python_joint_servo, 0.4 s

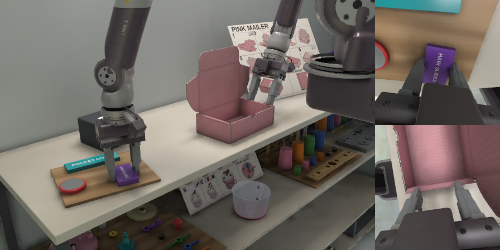R joints 1 45 21 97 58 32 -147, 441 -96 68, -1 45 -89, 100 4 0, 60. L joints 34 57 10 91 0 21 -52, 412 430 24, 1 0 -100, -31 -95 0, 45. Torso joints 799. Base. Camera -221 797 404, 70 -62 -36, -67 -74 -3
right.servo_j([0.021, 0.788, 0.368, 1.693, 1.013, 0.556, -2.573])
right.gripper.move(0.060)
left.servo_j([0.598, 1.002, 0.173, 1.593, 0.001, 0.365, -0.916])
left.gripper.move(0.045)
torso.move(0.799)
base.move(0.000, 0.000, 0.000)

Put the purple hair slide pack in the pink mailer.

right.servo_j([0.013, 0.797, 0.374, 1.688, 1.022, 0.537, -2.578])
left.servo_j([0.595, 0.927, 0.164, 1.635, 0.002, 0.409, -0.915])
left.gripper.move(0.042)
